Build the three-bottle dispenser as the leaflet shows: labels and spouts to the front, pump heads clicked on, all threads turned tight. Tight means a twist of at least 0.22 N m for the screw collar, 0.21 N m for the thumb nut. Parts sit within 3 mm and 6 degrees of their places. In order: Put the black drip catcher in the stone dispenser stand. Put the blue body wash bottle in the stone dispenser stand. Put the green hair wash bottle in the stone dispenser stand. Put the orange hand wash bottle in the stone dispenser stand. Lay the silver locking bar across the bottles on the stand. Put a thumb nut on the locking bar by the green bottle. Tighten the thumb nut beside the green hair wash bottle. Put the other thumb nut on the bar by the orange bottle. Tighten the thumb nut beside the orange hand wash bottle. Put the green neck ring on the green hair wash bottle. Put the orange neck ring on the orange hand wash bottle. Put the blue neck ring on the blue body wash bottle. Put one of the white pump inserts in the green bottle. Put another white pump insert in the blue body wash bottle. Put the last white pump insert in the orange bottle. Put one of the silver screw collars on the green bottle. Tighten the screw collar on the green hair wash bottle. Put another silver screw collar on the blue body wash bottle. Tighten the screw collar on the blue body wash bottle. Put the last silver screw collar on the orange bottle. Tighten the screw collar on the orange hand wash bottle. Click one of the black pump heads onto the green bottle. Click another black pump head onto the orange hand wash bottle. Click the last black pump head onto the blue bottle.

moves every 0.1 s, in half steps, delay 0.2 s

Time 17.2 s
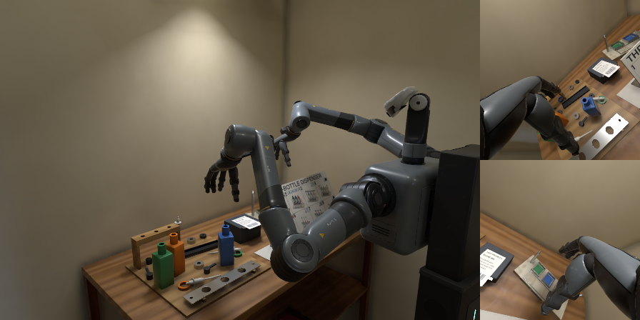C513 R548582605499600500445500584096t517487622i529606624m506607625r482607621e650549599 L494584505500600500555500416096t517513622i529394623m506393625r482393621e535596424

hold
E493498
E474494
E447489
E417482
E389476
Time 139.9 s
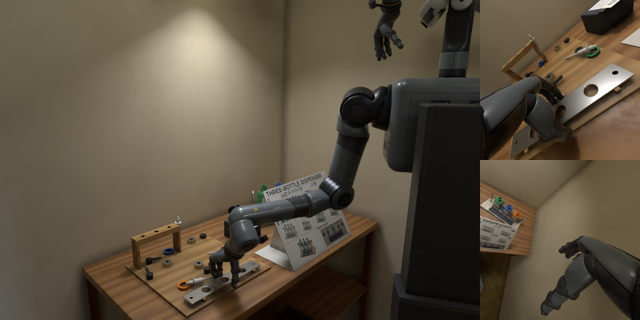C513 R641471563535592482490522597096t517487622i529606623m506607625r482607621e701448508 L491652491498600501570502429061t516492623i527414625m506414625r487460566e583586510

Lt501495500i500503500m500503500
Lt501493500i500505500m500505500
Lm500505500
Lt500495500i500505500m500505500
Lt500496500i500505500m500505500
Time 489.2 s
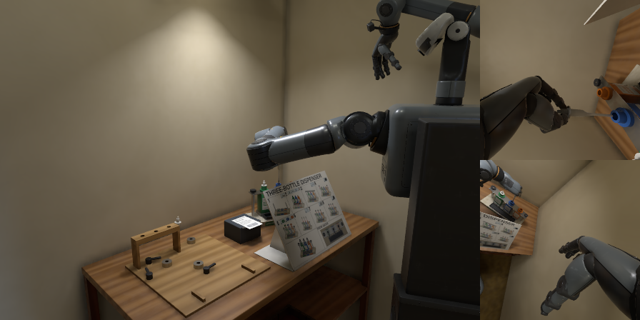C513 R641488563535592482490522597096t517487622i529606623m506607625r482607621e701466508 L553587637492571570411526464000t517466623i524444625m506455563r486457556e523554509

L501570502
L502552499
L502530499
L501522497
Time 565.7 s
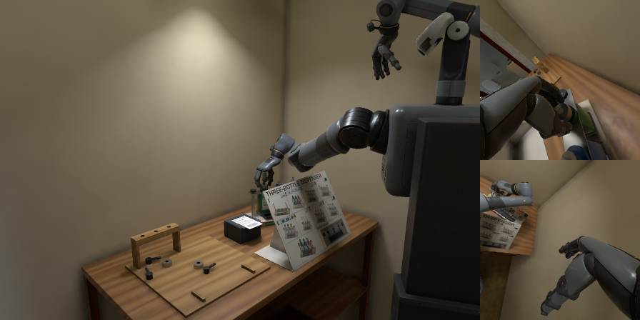C513 R640488563535592482490522597096t517487622i529606623m506607625r482607621e701466508 L534617631500600500585500553041t517482624i526425625m506425625r487460566e564567555

Lt500495500i500504500m500504500
Lt500494500i500505500m500505500
Lt500494500i500505500m500505500
Lt500495500i500501500m500505500
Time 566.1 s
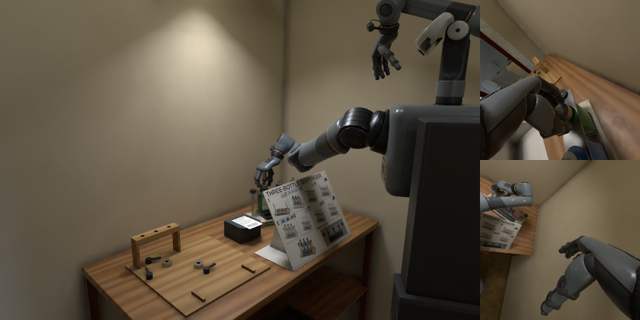C513 R640488563535592482490522597096t517487622i529606623m506607625r482607621e701466508 L534617631500600500585500553036t517479624i526427625m506427625r487460566e564567555

Lt500500499m500505500
Lm500505500
Lt501489497i500506499m500504498
Lt502474493i499512497m500510496r500500497
Lt503471491i499514497m500511495
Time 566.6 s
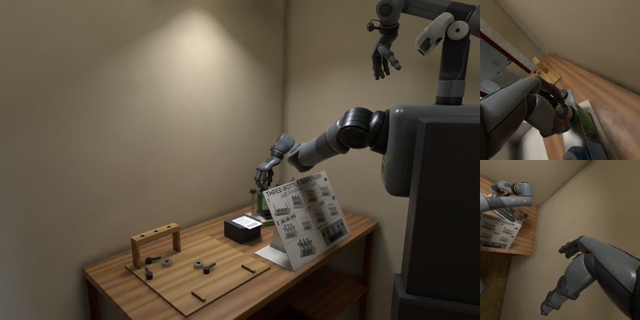C513 R640488563535592482490522597096t517487622i529606623m506607625r482607621e701466508 L534617631500600500585500553031t517478623i526428625m506432625r487460566e564567555

Lt503472491m500512495r500500497
L500498500500512500500i499514496r500500497
L498498501502550499500t504472491m500513495r500500497
L498500501502586499500t504471490i499515496r500500497e416528426
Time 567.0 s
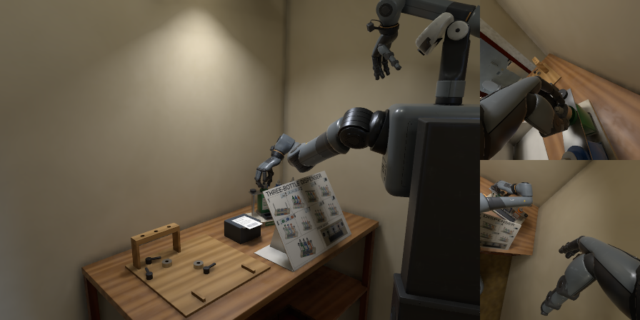C513 R640488563535592482490522597096t517487622i529606623m506607625r482607621e701466508 L534617631500600499585500552027t516474623i526429625m506432624r487460563e564567555

L497500502502602499500t505469489i499516496m500515494r500500497
L497500502499606498500t506465486i499518495m500516493
L498500504499608498500t506464485m500516493r500499498
L498502504499610498500e422468420
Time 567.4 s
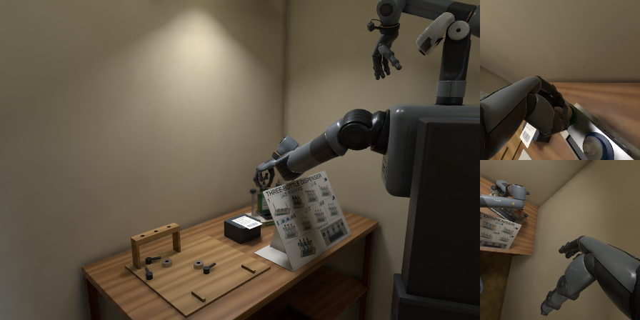C513 R640488562535592482490522597096t517487622i529606623m506607625r482607621e701466508 L534617631500600500600500491026t516474623i526430624m506433624r487460559e550571541

L498502504501610497500t506463485r500499499
L499502506501610497500r500499499
L499502506499608498500
L500502504500594500500e469446477
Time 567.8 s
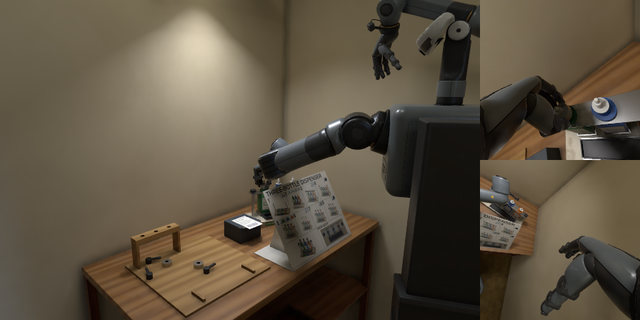C513 R640488562535592482490522597096t517487622i529606623m506607625r482607621e701466508 L534617630500600499561500421026t517474623i526430624m506433624r487459557e533566524

L502502506502554499500
Lt498464485m500513494r500499499
L506500506
R505500504 Lt495463485m500512495
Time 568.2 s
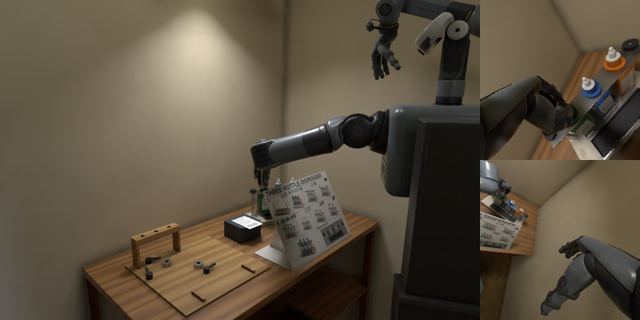C513 R640488562535592483490522597096t517487622i529606623m506607625r482607621e701465508 L533617630499600500512500401025t524475624i526430624m506436623r487458557e527556518

Lt498476492i499512497m500508497
Lt499494499i500503500m500502500
R502502503 Lt500501500i500499500m500499500
L506502506t500501500i500499500m500498500
L505502504502492499500t500501500i500498500m500498500
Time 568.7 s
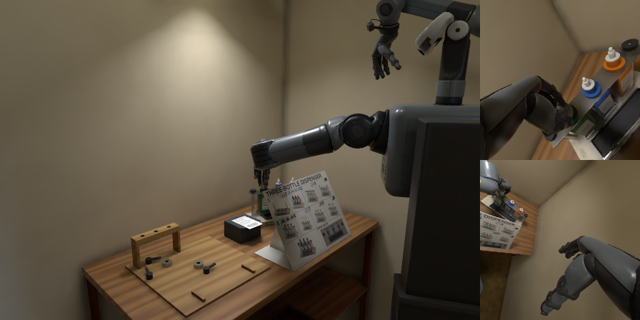C513 R640488562535592483490522597096t517487622i529606623m506607625r482607621e701465508 L534616630499600500513500401026t525475624i526429625m506436624r486457556e527556518

L504502502502468499500i500497500m500498500
R500500500 L500500500500448500500t498505500i501493500m500492500r500501503
L499500498500440500500t495504499i500496500m500491500r500502506
R497500499 L499498498500438500500t494503499i500499500r500503506
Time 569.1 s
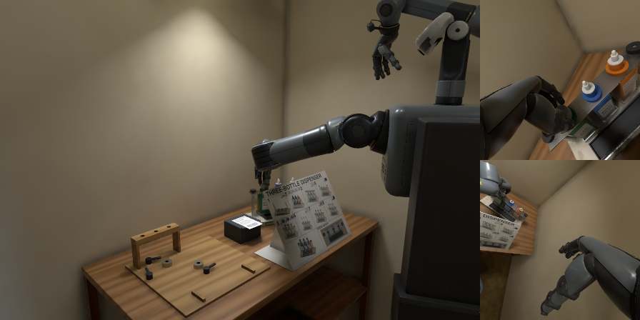C513 R641488563535592482490522597096t517487622i529606623m506607625r482607621e701466508 L535617631500600500522500402033t524479624i526428625m506433624r486457556e528558519

L500500500500436500500t495500500m500498500r500501506
L500500500501436502500r500500505
L501500502501436502500t499499500
L503500501500438500500r500500502e537520545
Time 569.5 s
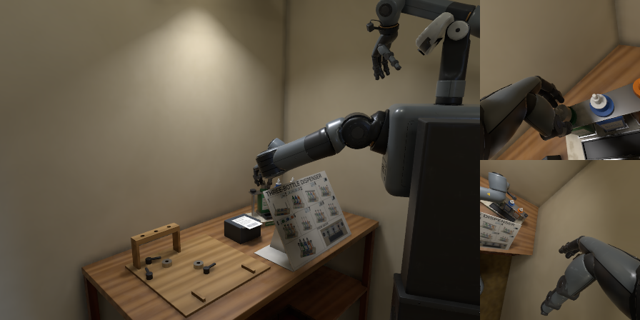C513 R640488563535592482490522597096t517487622i529606623m506607625r482607621e701466508 L534617631501600500563500423042t518483623i526424625m506424624r487460563e532565523

L503498501498438501500
R502498499 L503498501498436501500
L504500500500436500500
R503500501 L504500500501446502500
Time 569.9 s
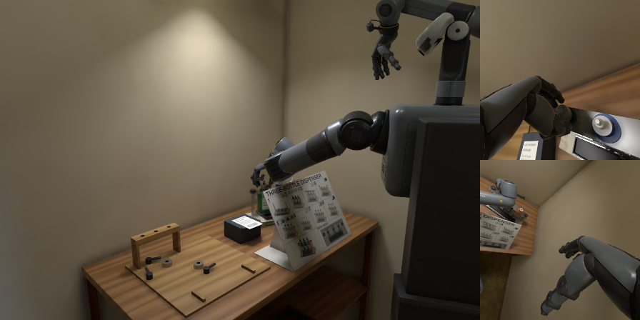C513 R640488563535592482490522597096t517487622i529606623m506607625r482607621e701466508 L534617631500600500592500461041t517482623i526424625m506424624r487459566e540570532

L503498501499470503500
hold
L501500497
hold
